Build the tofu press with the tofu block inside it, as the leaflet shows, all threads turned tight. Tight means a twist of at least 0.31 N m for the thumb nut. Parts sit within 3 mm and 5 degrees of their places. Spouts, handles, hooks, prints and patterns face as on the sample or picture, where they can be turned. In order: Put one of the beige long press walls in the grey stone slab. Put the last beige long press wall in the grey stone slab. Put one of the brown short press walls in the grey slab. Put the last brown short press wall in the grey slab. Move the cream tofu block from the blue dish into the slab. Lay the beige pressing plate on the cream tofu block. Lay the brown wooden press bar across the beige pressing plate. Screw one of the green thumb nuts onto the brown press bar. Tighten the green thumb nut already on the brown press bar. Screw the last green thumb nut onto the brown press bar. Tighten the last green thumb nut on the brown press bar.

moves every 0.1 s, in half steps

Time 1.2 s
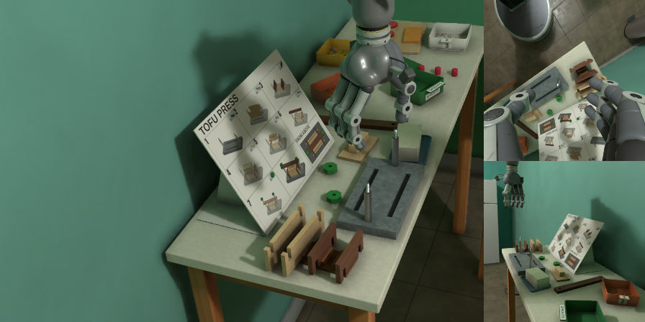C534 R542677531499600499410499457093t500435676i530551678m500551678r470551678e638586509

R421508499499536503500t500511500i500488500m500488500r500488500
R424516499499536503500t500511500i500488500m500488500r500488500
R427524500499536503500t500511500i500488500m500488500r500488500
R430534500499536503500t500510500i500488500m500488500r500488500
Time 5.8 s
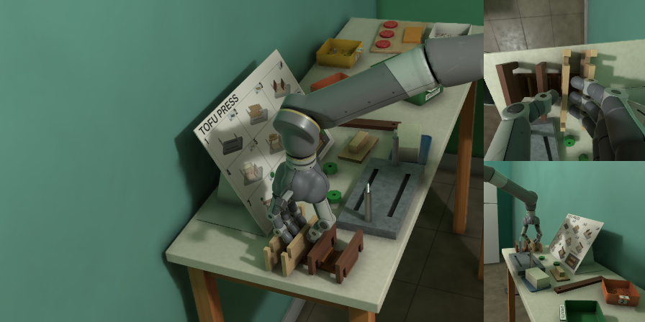C534 R506738531495600503416495555020t500477676i530520678m500520678r470520678e600635508

hold
hold
Rt500505500i500495500m500495500r500495500
R501502502
R501504502t500505500i500495500m500495500r500495500
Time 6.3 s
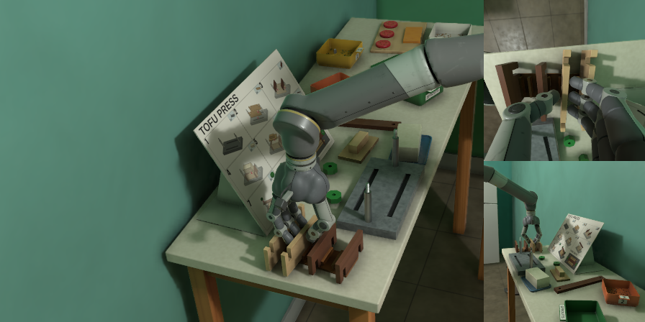C534 R506738531495600503416494555014t500480676i530517678m500517678r470517678e600635508

R500504500t500505500i500495500m500495500r500495500
Rt500505500i500495500m500495500r500495500
Rt500501500i500495500m500495500r500498500
R502502499t500509496i500496498m500495498r500495498
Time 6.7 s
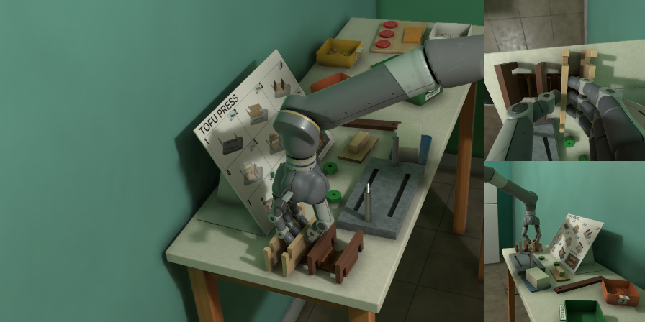C534 R506738531495600503416494555007t500483677i530513679m500513679r470514679e599635508

Rt500519491i500491496m500491496r500491496
Rt500527486i500488494m500487494r500487494
Rr500487494
Rt500526487i500487494m500486494r500486494
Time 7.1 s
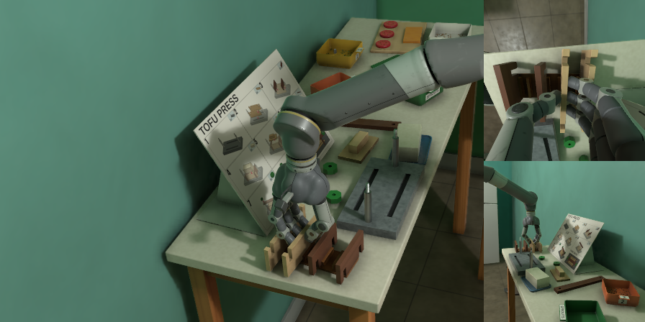C534 R506739531495600503416494555005t500485675i530512678m500512678r470513678e599635508

hold
R500498500
R500486500
R501470502
R503450505
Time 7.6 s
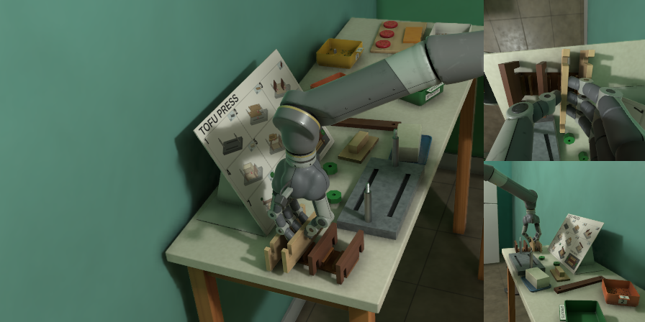C534 R506734531495600503416494555005t500485675i530512678m500512678r470512678e600634508

R510438510
R526440531500498500500
R546448553498496501500
R562464572497494499500
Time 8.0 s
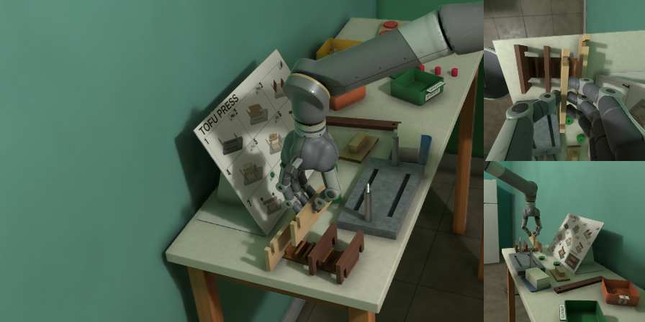C534 R513722539494600502415494553005t500485675i530512678m500512678r470512678e606623511

R570478580497494499500
R572492579498492501500
R572496579498492501500
R574500582497494499500
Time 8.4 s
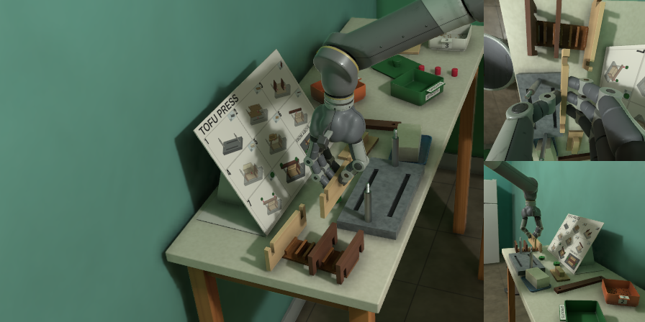C534 R529720557493600501413494548005t500485675i530512678m500512678r470512678e616612520

R573506584497494499500
R569514579498494501500
R562522572498494501500
R545528551
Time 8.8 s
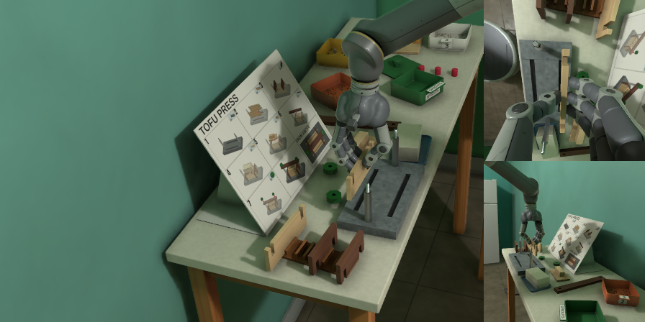C534 R543724574492600499411494544005t500485675i530512678m500512678r470512678e624609530

R525532529
R510526510502498499500
R504518502
R502510499
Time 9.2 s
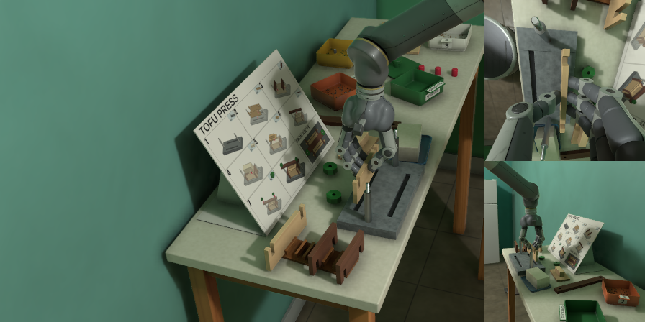C534 R546729576493600499410494543005t500485675i530512678m500512678r470512678e624611533

R500506500
hold
hold
hold
R499506506496500498500
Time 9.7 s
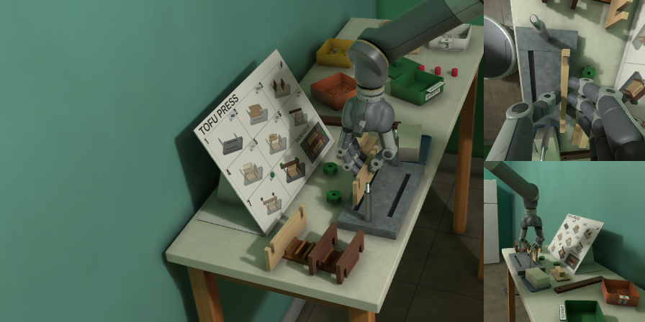C534 R546730576493600499410494543005t500485675i530512678m500512678r470512678e624611533

R498514508493502497500
R499516506495502496500
R498512501499500498500
R497506499
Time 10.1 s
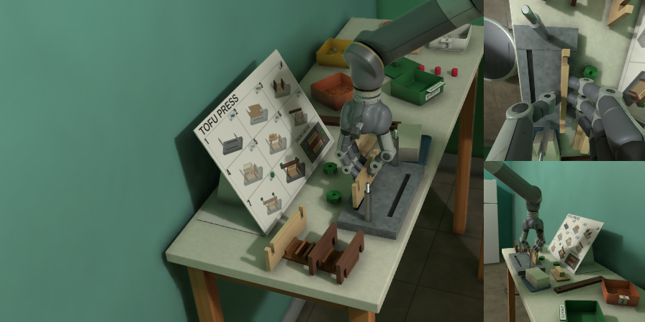C534 R545733577495600496410497544005t500485675i530512678m500512678r470512678e622615535

R498504501
R498502501
R498502501
R498502501
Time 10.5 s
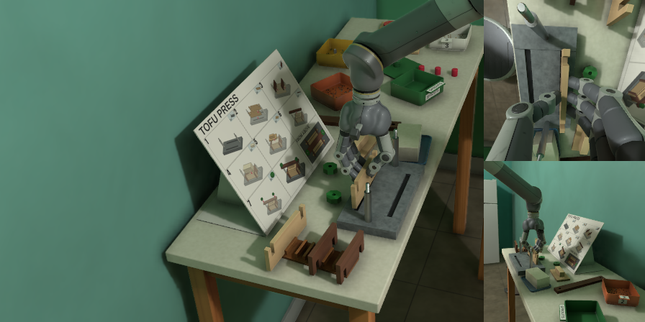C534 R545734577495600496410497544004t500485675i530512678m500512678r470512678e622616535

R498502504
R501502504501500502500
R504504502504500502500
R507504500507500503500
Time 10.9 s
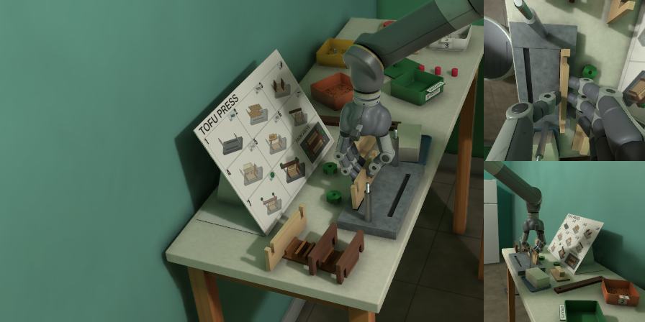C534 R545734578494600497410496544004t500485675i530512678m500512678r470513678e622616535

R506506498507500503500
R503506498506500501500
R501506497
hold
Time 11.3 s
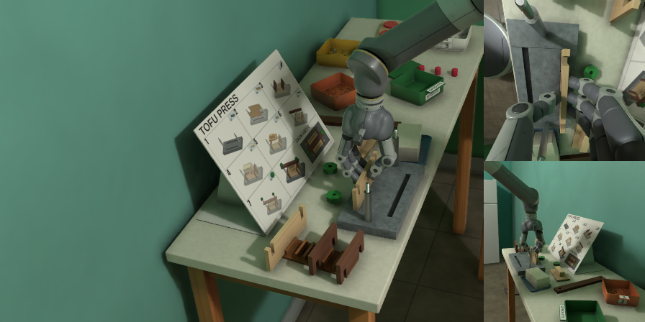C534 R545735577493600501410493544004t500485675i530512678m500512678r470513678e622614533

R500502500500500500500
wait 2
Rt500513495i500493498m500492497r500493498
Rt500499500i500499500m500499500r500499500
R501500502t500499500i500501500m500501500r500501500
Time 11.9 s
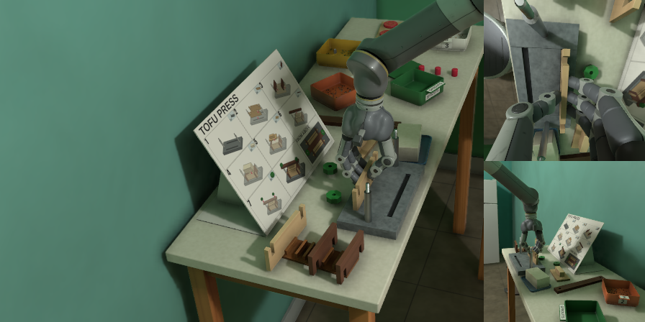C534 R545735577493600501410493544005t500484675i530513678m500513678r470513678e622614533

R501498502t500498500i500503500m500503500r500503500
R500484500t500497500i500504500m500504500r500504500
R502464499t500493500i500508500m500509500r500508500
R500440493m500507500
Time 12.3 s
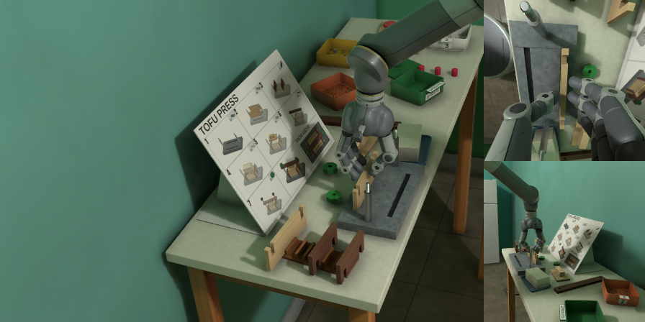C534 R546732577493600501410493544015t500480676i530517678m500518679r470518678e623612532

R498422487t500496500
R496414469
R495416450
R490430426
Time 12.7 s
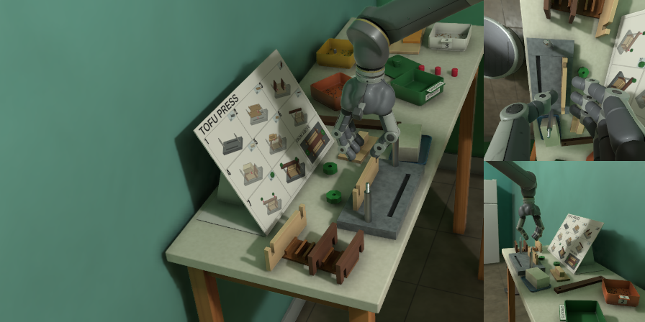C534 R545714571493600501410493544023t500476676i530522678m500522679r470522678e628602526

R489452410
R489474400501500497500
R487488397
R486500395
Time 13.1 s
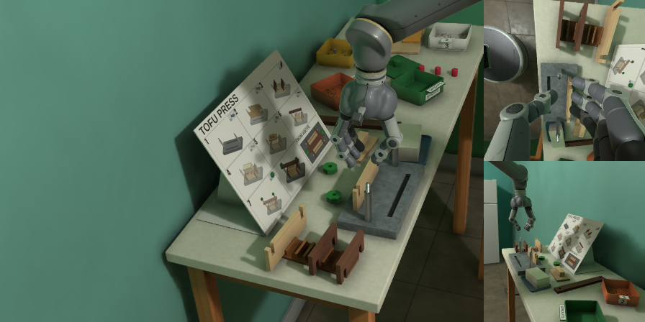C534 R542707550494600502410493544023t500476676i530522678m500522679r470522678e629595515

R487508397
R491516406
R493522420
R494530446
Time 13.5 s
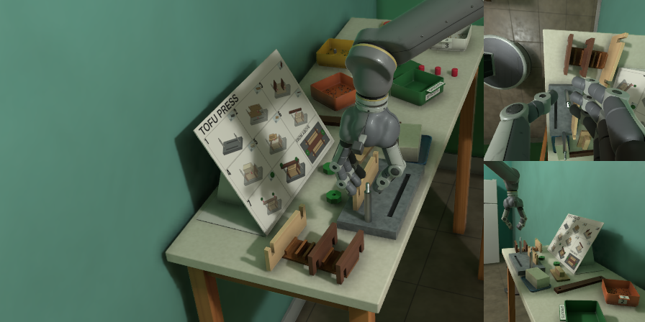C534 R540710529494600502410494544023t500476676i530522678m500522679r470522678e628593507

R498530472
R499518491
hold
R500500500
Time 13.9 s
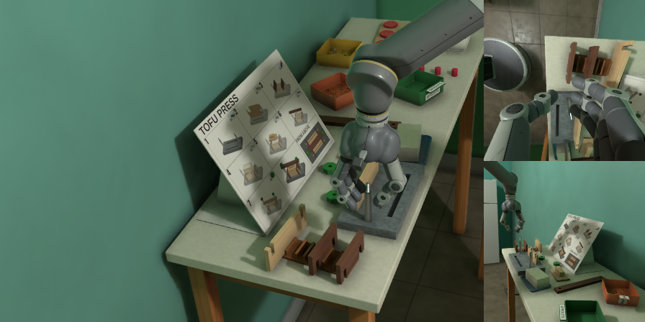C534 R539714525494600502410494544023t500476676i530522678m500522679r470522678e626594505

hold
B501500500
B508500500
B520500500
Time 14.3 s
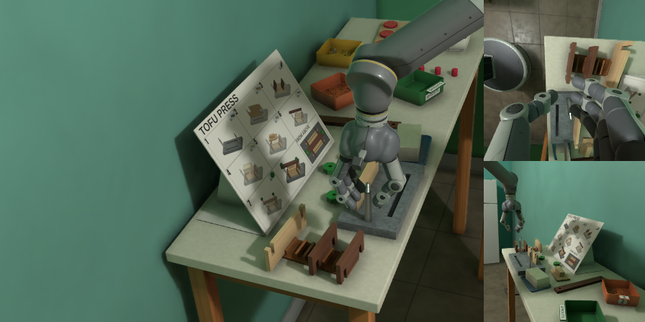C534 R539714526494600502410494544023t500476676i530522678m500522679r470522678e625594506

B535500501
B547500501
B554500501
B558500501
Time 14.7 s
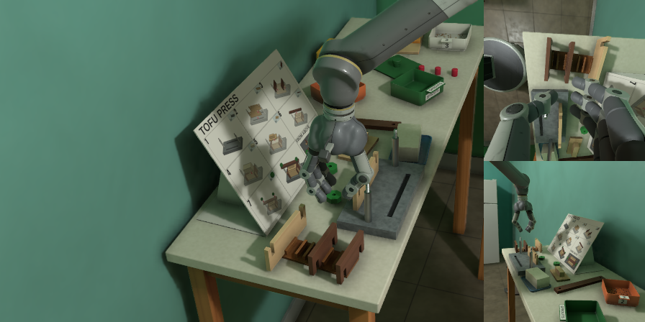C534 R522714536494600502410494543023t500476676i530522678m500522679r470522678e609594516

B558500501
B555500501
B547500501
B536500501
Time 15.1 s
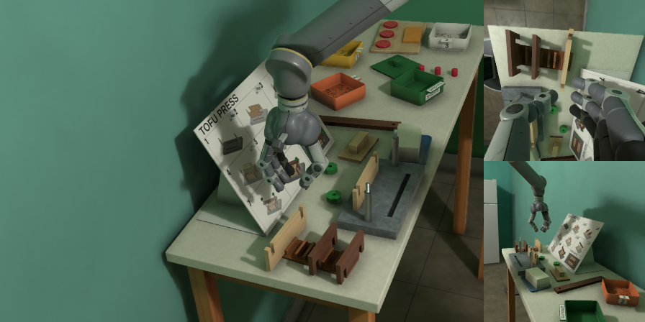C534 R502714549494600501410494543023t500476676i530522678m500522679r470522678e589594529

B522500500
hold
hold
hold
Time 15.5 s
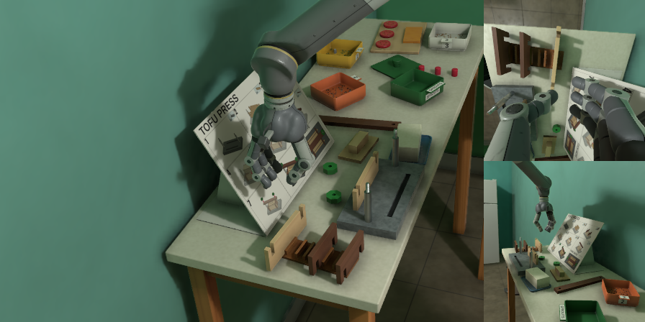C534 R498714551494600501410494543023t500476676i530522678m500522679r470522678e584594532

hold
hold
hold
hold
